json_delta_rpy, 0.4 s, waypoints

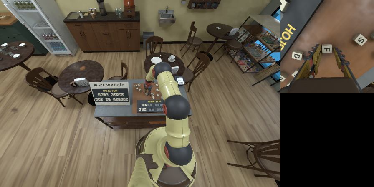R 660 85 42, 0 0 -100, 73 68 0, 39. Base. Head -2 59. Camera 50 192 1068, 51 -1 -86, -3 -100 0

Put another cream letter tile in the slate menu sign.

{"arm": {"position": {"x": -0.3, "y": -0.5, "z": 0.5}, "rotation": {"roll": 0.1, "pitch": -0.2, "yaw": 0.3}, "grip": 0.20}, "base": {"forward": -0.3, "left": 0.4, "turn_left": 0.0}, "head": {"pan": -0.1, "tilt": 0.0}}
